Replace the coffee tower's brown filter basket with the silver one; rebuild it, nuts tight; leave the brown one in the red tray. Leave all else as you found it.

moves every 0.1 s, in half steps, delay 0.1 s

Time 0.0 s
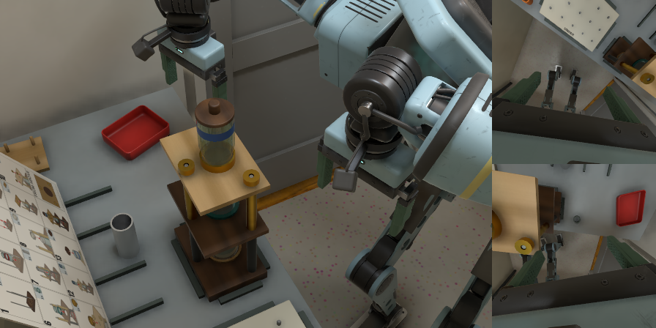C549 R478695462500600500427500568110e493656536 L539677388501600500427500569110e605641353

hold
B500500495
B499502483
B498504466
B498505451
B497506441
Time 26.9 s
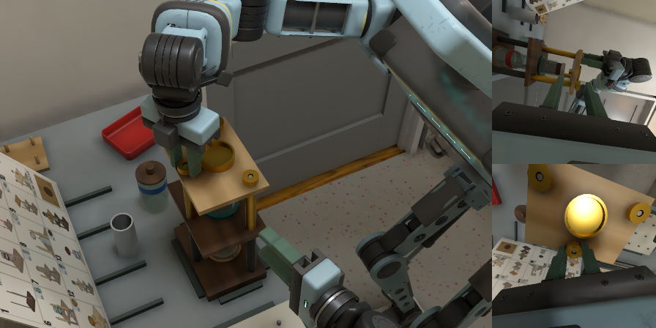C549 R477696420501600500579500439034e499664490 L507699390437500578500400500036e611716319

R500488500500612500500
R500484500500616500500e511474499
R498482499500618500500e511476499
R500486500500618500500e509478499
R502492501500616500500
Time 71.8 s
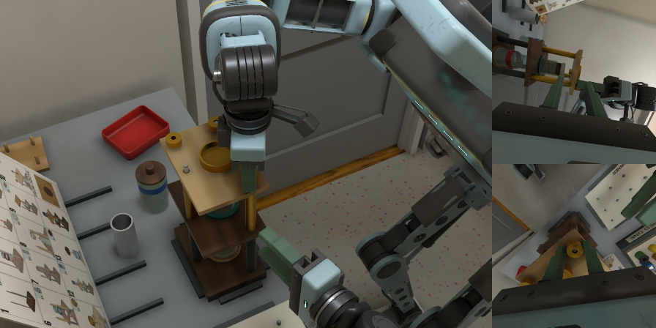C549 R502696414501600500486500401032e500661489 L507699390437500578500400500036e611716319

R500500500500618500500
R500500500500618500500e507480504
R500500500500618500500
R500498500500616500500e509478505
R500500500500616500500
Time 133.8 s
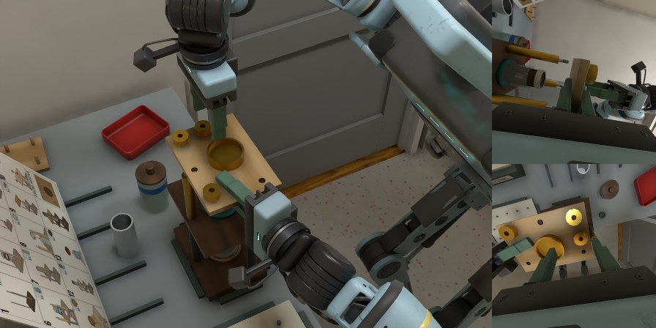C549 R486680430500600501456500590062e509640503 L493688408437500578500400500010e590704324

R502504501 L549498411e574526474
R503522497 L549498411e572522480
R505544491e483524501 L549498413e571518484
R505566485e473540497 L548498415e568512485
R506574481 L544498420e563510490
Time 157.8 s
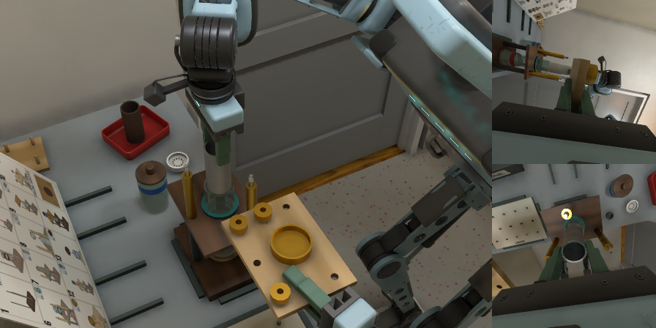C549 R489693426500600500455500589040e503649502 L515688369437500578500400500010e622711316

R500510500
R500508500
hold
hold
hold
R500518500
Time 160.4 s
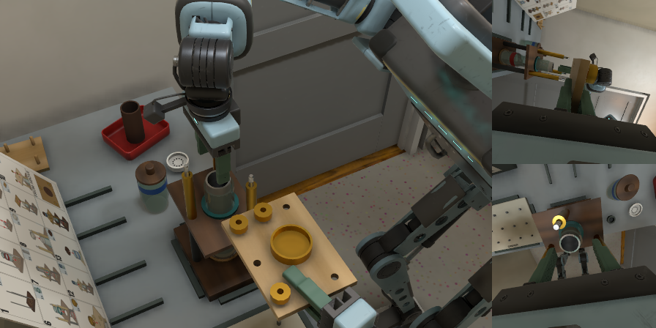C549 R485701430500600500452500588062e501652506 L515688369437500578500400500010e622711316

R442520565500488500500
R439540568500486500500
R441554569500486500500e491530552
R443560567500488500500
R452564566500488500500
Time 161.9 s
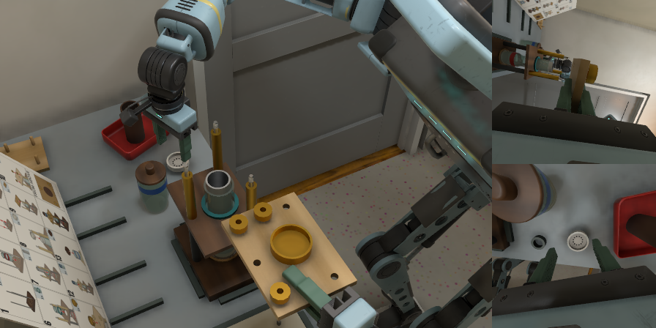C549 R463751481500600500425500566062e502679545 L515688369437500578500400501010e622711315

R503514510
hold
hold
R500520500
R498542499
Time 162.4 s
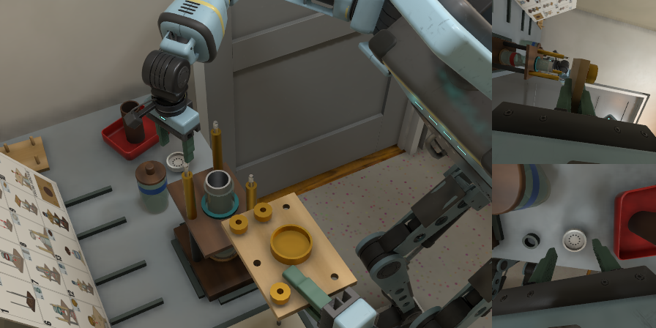C549 R464755483500600500424500565062e503681548 L515688369437500578500400500010e622711316

R498548499e493514489
R500540500e496506492
R500522500
hold
hold
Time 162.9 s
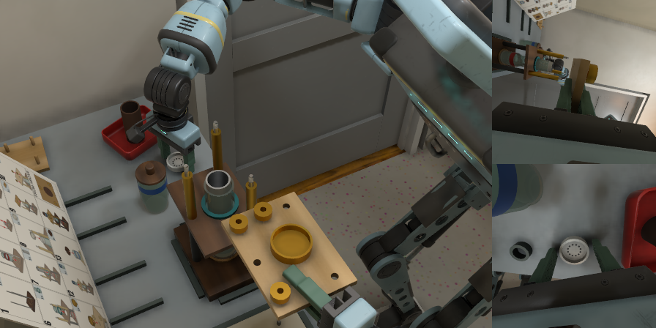C549 R464765483500600500424500565062e501684546 L515688369437500578500400500010e622711316

R500498500500500500479
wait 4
R500500500500500500491
hold
hold
R500480500
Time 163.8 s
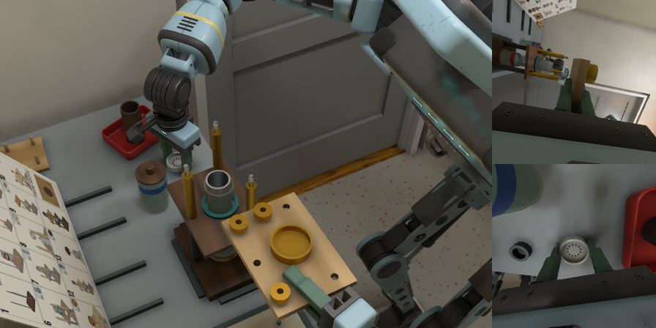C549 R464765482500600500424500565047e501684546 L515688369437500578500400500010e622711316

R501458498500502500500
R501438492500506500500
R500426481500508500500
R498422468500508500500
R500426458500508500500e490462467
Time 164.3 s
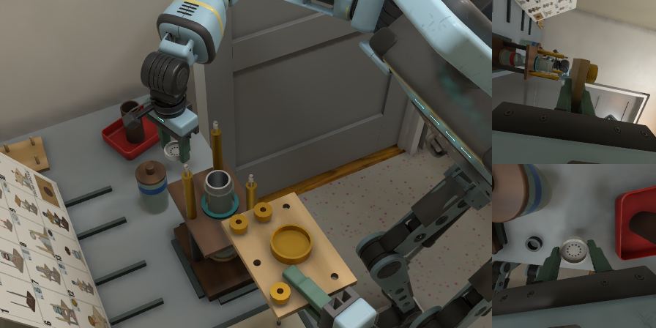C549 R463750479500600500427500569047e501679545 L515688369437500578500400500010e622711316

R498430449500510500500e488464460
R498434444500510500500e486470453
R497438440500510500500
R496442437500510500500
R500442437500508500500
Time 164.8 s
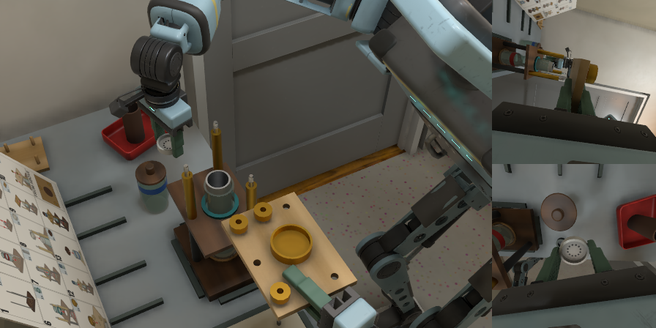C549 R463731464500600500434500575047e498670532 L515688369437500578500400501010e622711316

R507442437500508500500
R513440437500510500500
R516440440500510500500e502464446
R524440443500510500500e505464449
R529440446500510500500e507466454
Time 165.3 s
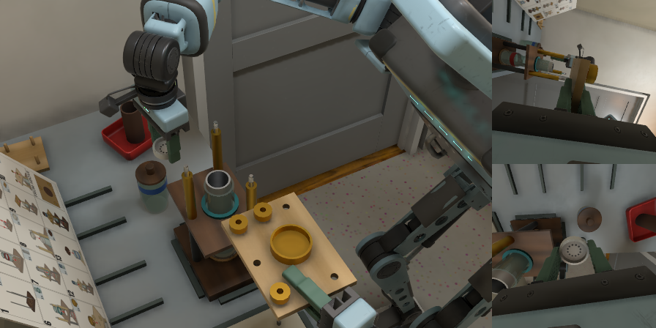C549 R465717449500600500440500580047e497663519 L514688369437500578500400500010e622711316

R536440451500508500500e510466459
R539440452500508500500
R545442454500510500500
R549446455500510500500
R546460459498508499500
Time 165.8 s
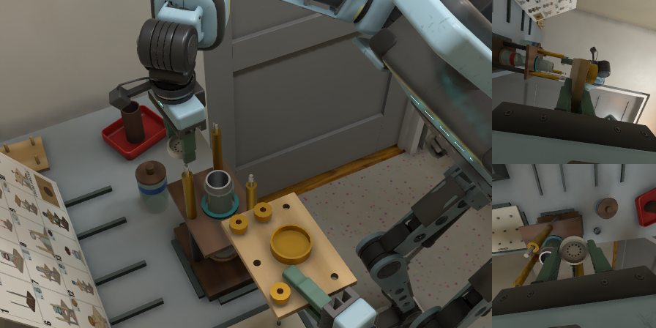C549 R476699433500600500449500586047e501653505 L515688369437500578500400500010e622711316

R540478463500506500500
R533502471500506500500e508490477
R525522477500506500500e504498489
R513532487e496508492
R506534496498502499500e494510500
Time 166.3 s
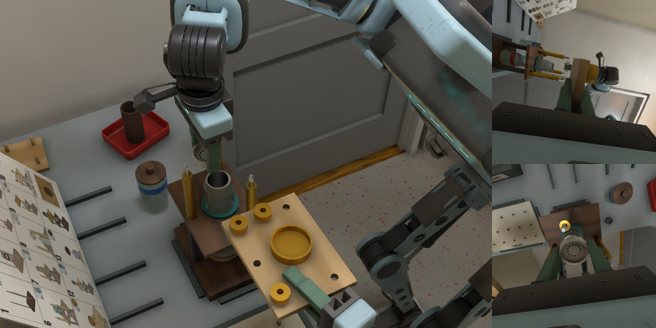C549 R485697425500600500454500589047e502651500 L515688369437500578500400500010e622711316

R502522501498502499500e496506505
R500506500500502500500e499502502
Re499502497
hold
hold
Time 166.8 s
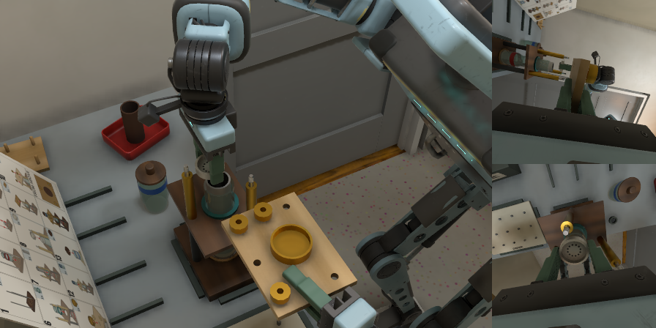C549 R486701424500600500456500590047e501652500 L515688369437500578500400500010e622711316

hold
R503502503
R505506504
R506510502
R506510502
R506508502
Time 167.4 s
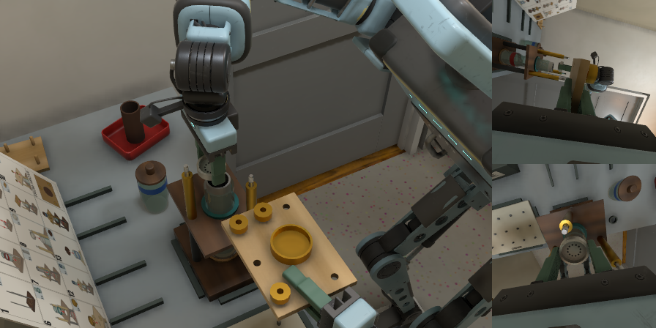C549 R487703425500600500456500590047e501653501 L515688369437500578500400500010e622711316

R506508502
R506510502
R505510504
R505508504
R504508501
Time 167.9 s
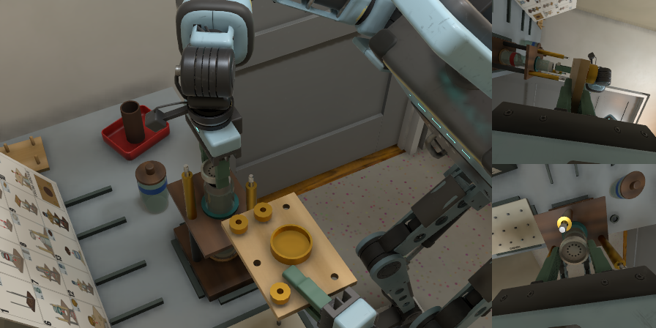C549 R488705425500600500456500590047e501654502 L515688369437500578500400500010e622711316

R504510501
R502510501
R500510500
R500510500
R500510500
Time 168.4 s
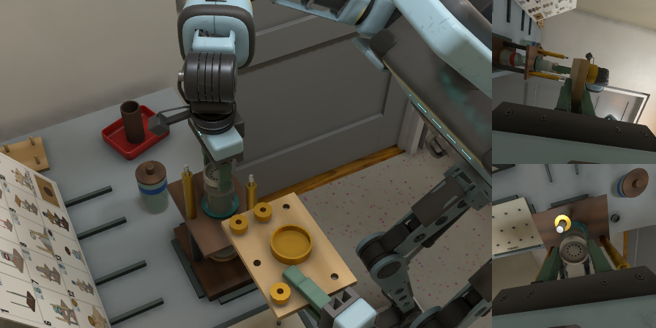C549 R489708426500600500456500590047e500655503 L515688369437500578500400500010e622711316

R500510500
hold
hold
R499502502500500500513
hold
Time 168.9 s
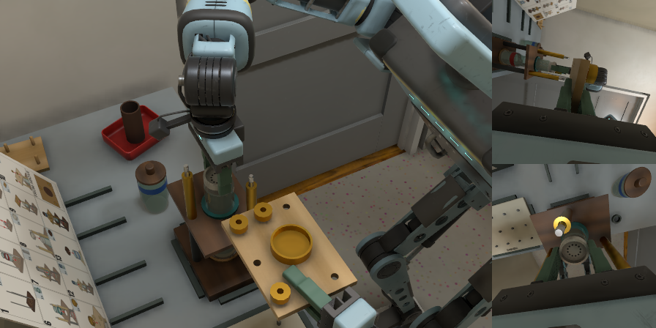C549 R489710426500600500456500590047e500656503 L515688369437500578500400500010e622711316

hold
hold
R502496501 L499498504
R502476501 L488498521
R499450504500500500475e511476499 L476498545
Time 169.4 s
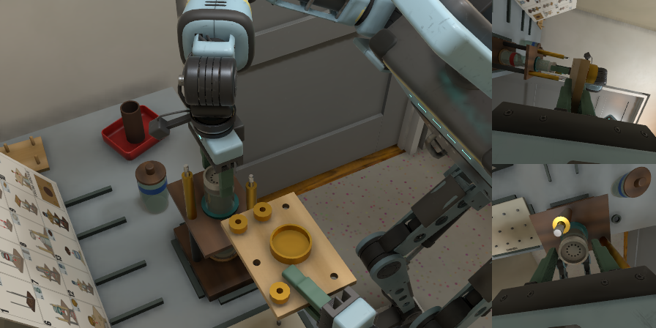C549 R489709426500600500456500590060e500656503 L514688369437500578500400500010e622711316

R492428516e515468511 L464498568
R487416532e514468520 L455498582
R482412540e515470524 L451498589
R482416540e516470520 L450498591
R487430533 L452498591
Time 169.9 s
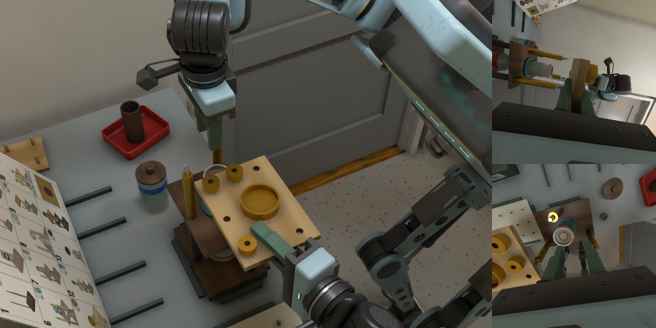C549 R485686434500600500456500590035e504646508 L501688392437500578500400500010e603710319

R492450525 L453496590
R496476513 L452498585
L456498580
L465498564
L476496545e462472519
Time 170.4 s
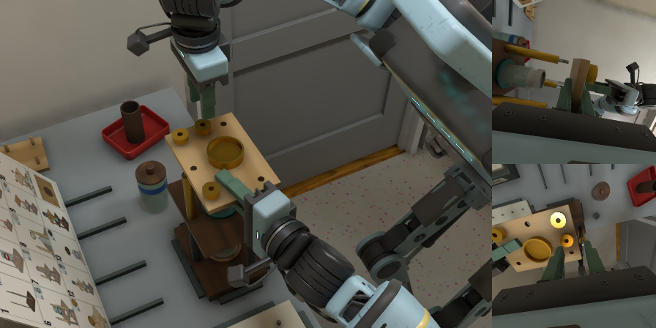C549 R483679437500600500456500590035e505644509 L489688415437500578500400500010e585703327

L488496523e480480510
Le492496506
hold
hold
hold
L500498500
